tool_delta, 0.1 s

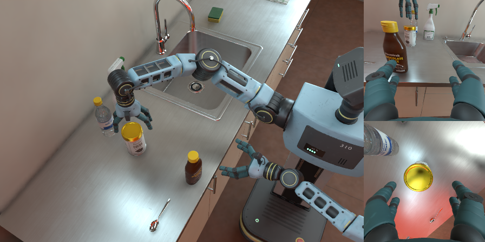R -221 953 677, 0 100 0, 100 0 8, 107, tips 19 -62 131, 19 62 131, -19 61 131, -19 -61 131. L 137 1033 574, -81 26 53, 53 -7 85, 108, tips 19 62 131, 19 -62 131, -19 -62 131, -19 62 131. Camera 1138, -4 81 58, 100 4 0

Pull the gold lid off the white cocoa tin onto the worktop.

R512488502501500497501t500500500i500500500m500500500r500500500 L486521531493507509501t500500500i500500500m500500500r500500500
